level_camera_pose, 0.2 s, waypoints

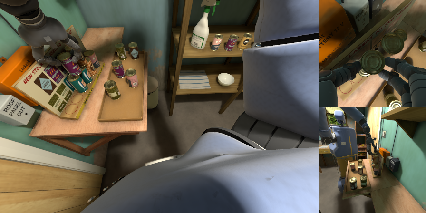R -379 308 427, -25 91 33, 78 -1 62, 41, tips 0 -35 176, 15 34 178, -15 24 177. Base. Camera 500, 0 84 54, 100 0 0
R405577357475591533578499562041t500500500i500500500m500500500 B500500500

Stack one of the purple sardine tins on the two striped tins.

R405578357475591533578499562045t500499500i500503500m500503500
